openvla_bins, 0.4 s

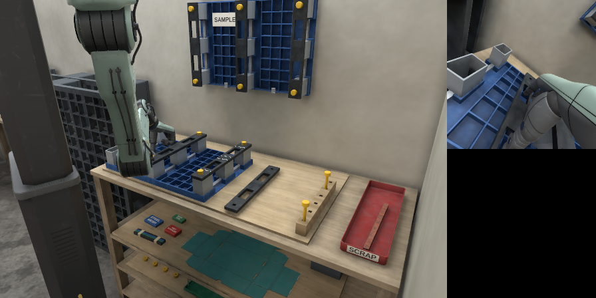R -277 7 1459, 3 92 40, 55 -35 76, 82, tips 19 -13 147, 20 125 148, 8 52 90, -13 49 79. Base. Camera 1447, -3 -92 -40

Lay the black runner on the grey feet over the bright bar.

128 132 130 128 128 128 169 128 133 129 128 123 129 128 128 128 128 128 128 128 128 128
